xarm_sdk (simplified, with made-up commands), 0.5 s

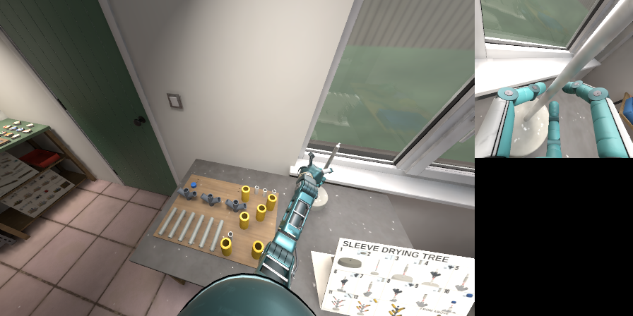R 674 -331 214, 53 -77 -35, -82 -57 0, 33, tips 0 -24 153, 22 12 153, -21 12 152. Base. Head 8 43. Camera 112 12 791, 72 10 -68, 14 -99 0
arm.set_servo_cartesian([673.8, -331.3, 214.3, 179.6, -69.3, -54.9])
arm.set_gripper_position(188)
arm.move_thumb(0.0, -24.2, 152.5)
arm.move_index(21.5, 12.4, 152.6)
arm.move_middle(-21.5, 12.4, 152.4)
base.move(0.0, 0.0, 0.0)
head.move(8.0, 43.1)

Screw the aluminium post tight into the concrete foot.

arm.set_servo_cartesian([674.8, -334.1, 216.3, 180.7, -69.9, -32.8])
arm.set_gripper_position(186)
arm.move_thumb(0.0, -24.6, 152.6)
arm.move_index(21.0, 12.2, 152.6)
arm.move_middle(-21.2, 12.5, 152.4)
head.move(8.1, 43.1)
